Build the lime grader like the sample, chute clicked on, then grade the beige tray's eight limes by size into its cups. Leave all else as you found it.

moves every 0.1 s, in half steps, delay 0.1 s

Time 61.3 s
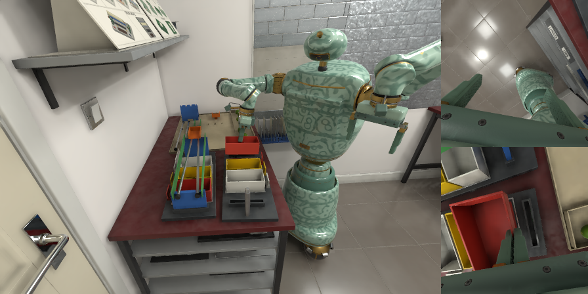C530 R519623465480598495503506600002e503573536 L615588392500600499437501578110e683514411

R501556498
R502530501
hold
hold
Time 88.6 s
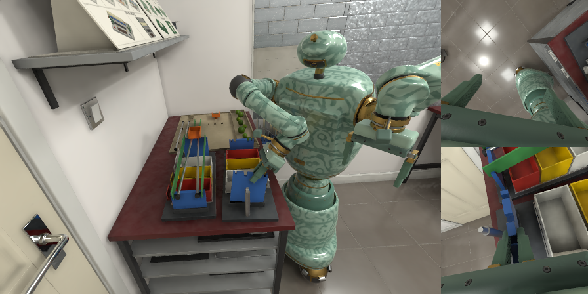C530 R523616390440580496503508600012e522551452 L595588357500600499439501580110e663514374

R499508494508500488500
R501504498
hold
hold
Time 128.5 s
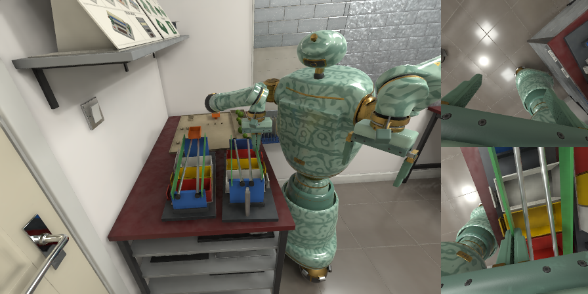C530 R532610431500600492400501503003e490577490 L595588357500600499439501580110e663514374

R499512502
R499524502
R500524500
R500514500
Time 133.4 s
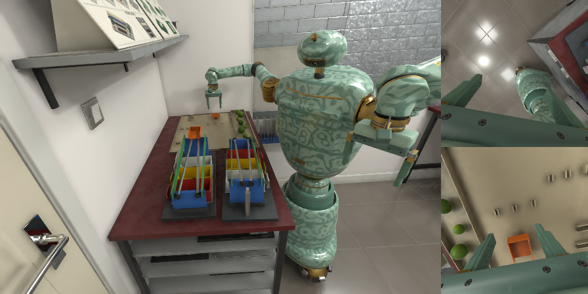C530 R484620596500600498400500496070e556561592 L595588357500600499439501580110e663514374

R501538580504498501500e492516502
R500546543
R499538516
R498518503
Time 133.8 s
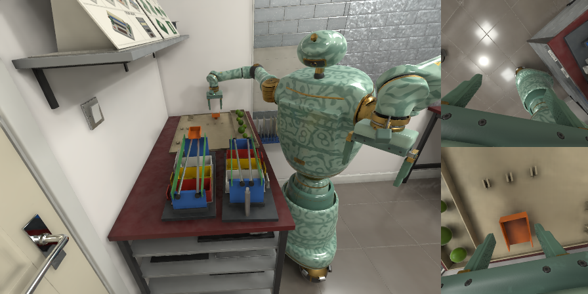C530 R484628607500600500400500495070e555564592 L595588357500600499439501580110e663514374

hold
hold
R500520500
R500542500498500499500
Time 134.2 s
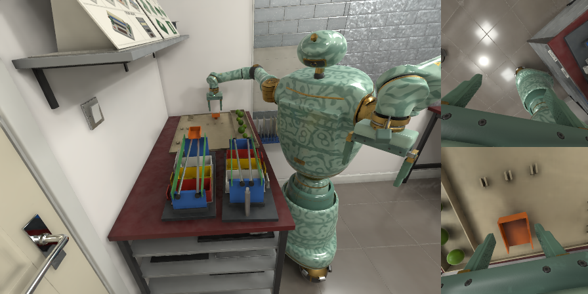C530 R484631607500600500400500495070e554565592 L595588357500600499439501580110e663514374

R498546499
R500538500
R501522498
hold
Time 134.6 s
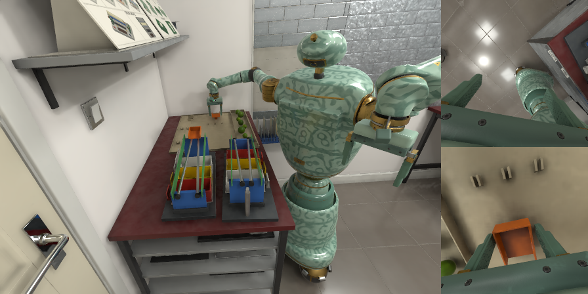C530 R484639607501600500400501495070e553568592 L595588357500600499439501580110e663514374

hold
R502498501500500500460
R502498501500500500460
R502500501500500500460
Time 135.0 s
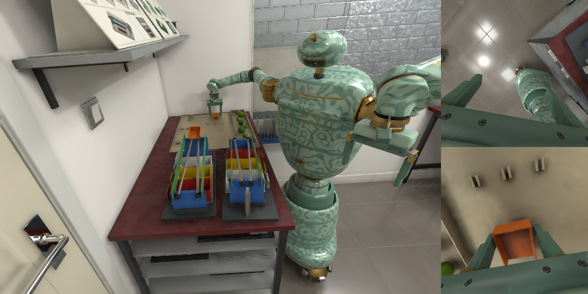C530 R484639607501600500400501495057e553568592 L595588357500600499439501580110e663514374

R500500500500500500490
R500500500500500500490
R500500500500500500490
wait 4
R500468500e507494500
R503436492
R507424461
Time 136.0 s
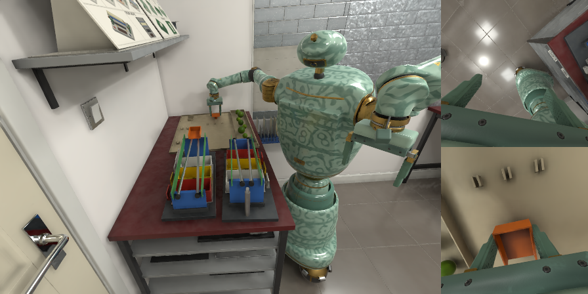C530 R484632606500600500400500496057e555566592 L594588358500600499439501580110e663514374

R510426425
R516442395e524478500
R521460376e519492501
R521468369498502499500e506496499
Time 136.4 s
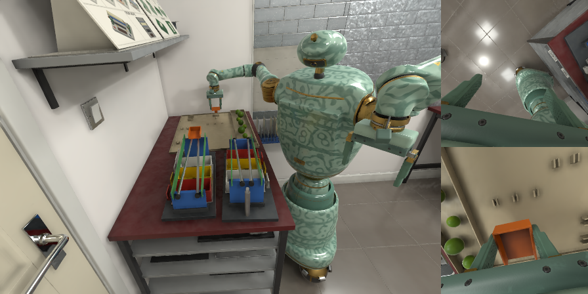C530 R487619585500600501400500495057e560560592 L595588357500600499439501580110e663514374

R520470374e491498499
R515476399e484502499
R511482430e484502499
R506492463e488502499
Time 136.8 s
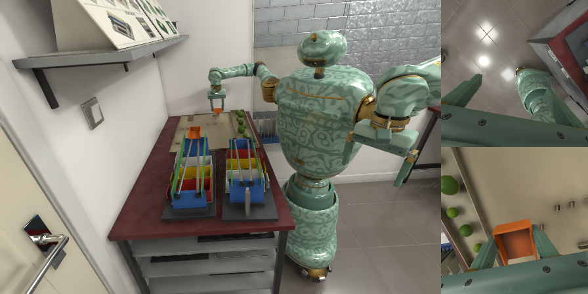C530 R491615565501600501400501496057e557560592 L595588357500600499439501580110e663514374

Re496500499
hold
hold
hold
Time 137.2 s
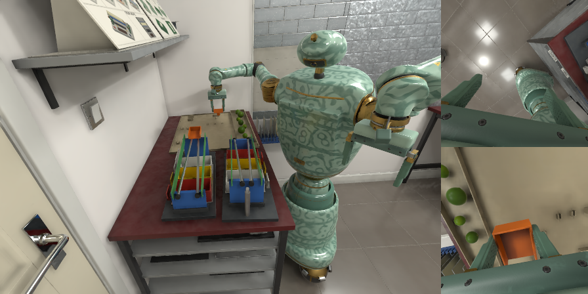C530 R491614562501600500400501496057e557560592 L595588357500600499439501580110e663514374

B500507495
B499518486
B499530476
B499540469
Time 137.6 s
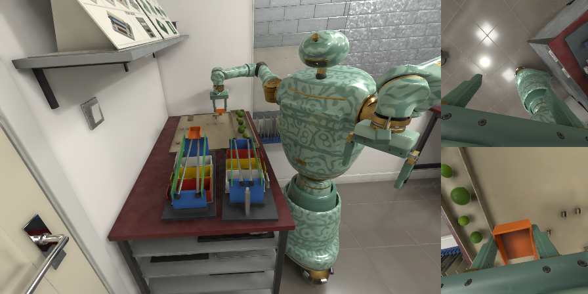C530 R499614562501600499400501500057e566560589 L594588353500600499443501582110e663514367

B499546464
B499548463
B499546464
B499540469
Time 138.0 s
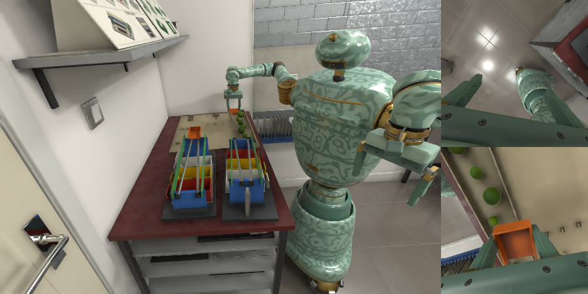C530 R521614558501600500401501511057e591560578 L593588340500600499452501588110e662514346

B499531476
B499520485
B500508494
hold
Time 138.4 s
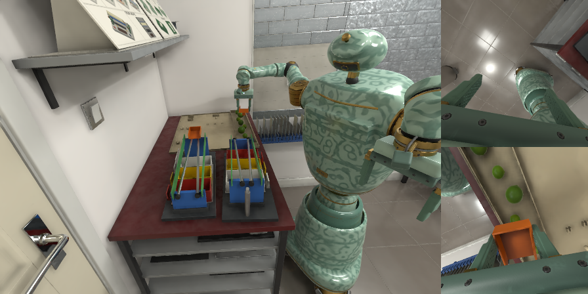C530 R531614555500600500401500517057e602560572 L592588334500600500457500590110e661514337

hold
hold
hold
R500496471
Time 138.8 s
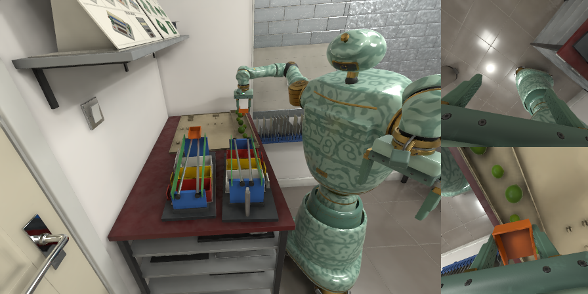C530 R531614555501600500401501516057e601560572 L591588334500600499457501590110e661514337

R494492441500498500500
R492488408
R492486383500498500500e435518504
R491486373500496500500e412524501
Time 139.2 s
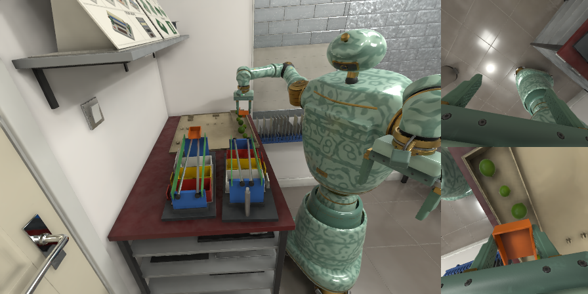C530 R529612533500600501401500515057e592562572 L591588334500600499457501590110e661514337

R490486372e394524493
R491486371498498499500e376522479
R492484369498496499500e363526463
R492484369e357536444
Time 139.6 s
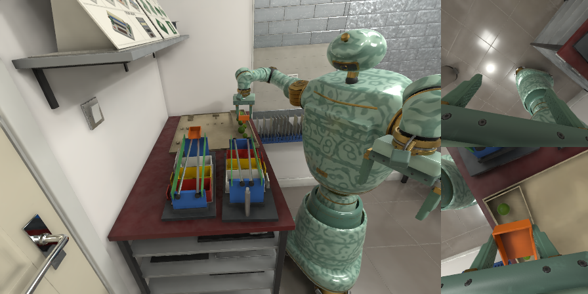C530 R527609508501600501401501513057e565567568 L591588334500600499457501590110e661514337

R491484371497498501500e356538424
R491486371497496501500e361534402
R491484371e374524386
R492484372500498500500e393510377
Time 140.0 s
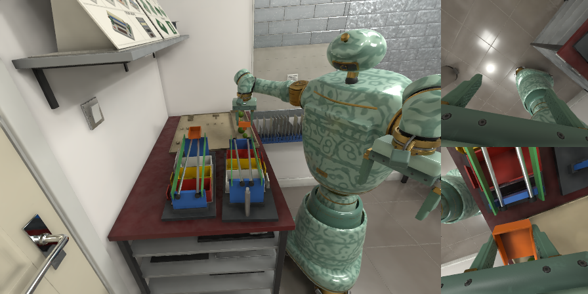C530 R525606479501600500401501511057e534574547 L591588334500600499457501590110e661514337

R492486372500496500500e412498373
R492486372e431486374
R492486372499498502500e447482375
R491484371499498502500e462474378
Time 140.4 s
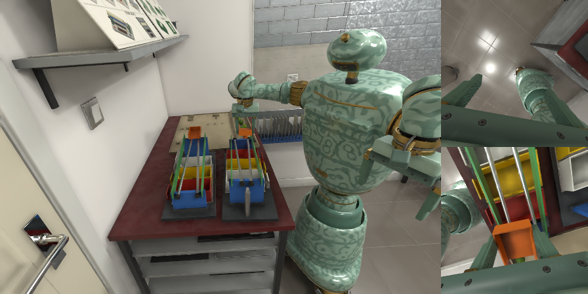C530 R523603451501600501400501509057e518572519 L591588334500600499457501590110e661514337

R491484371497496501500e476468378
R491484373497496501500e488474378
R490484372
R489486370497498501500
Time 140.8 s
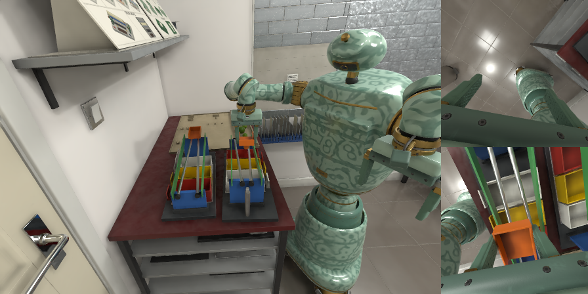C530 R522599423501600501400501507057e515565491 L591588334500600499457501590110e661514337

R491486371497496501500
R490484372
R489486374498498503500
R489496384498496503500
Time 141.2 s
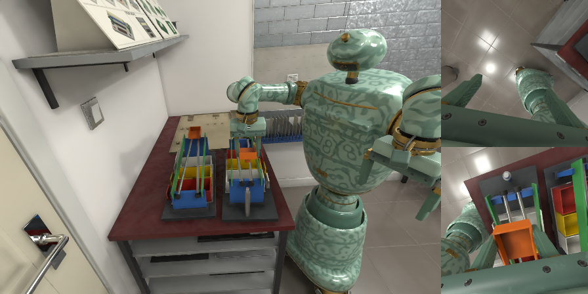C530 R520596391501600502400501504057e522559464 L591588334500600499457501590110e661514337

R490510404
R491528441
R492540476e508534477
R494528494
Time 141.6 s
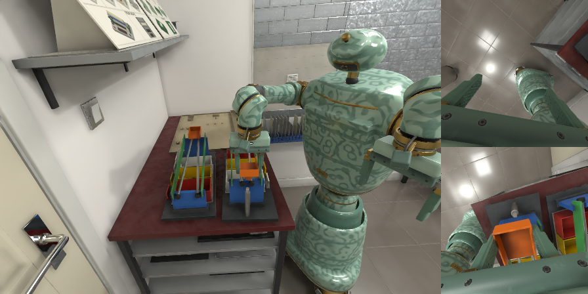C530 R519603380500600501400500503057e530561450 L591588334500600499457501590110e661514337

hold
R499500502
hold
hold
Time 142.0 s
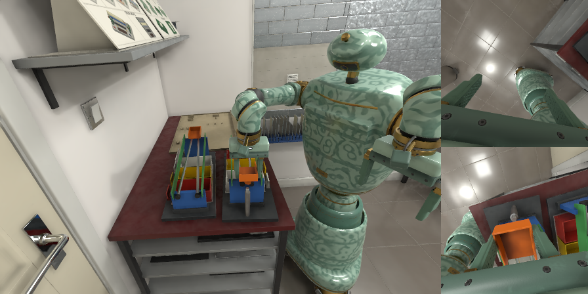C530 R519603380500600500400500503057e530563450 L591588334500600499457501590110e661514337

hold
hold
R499498502
hold
hold
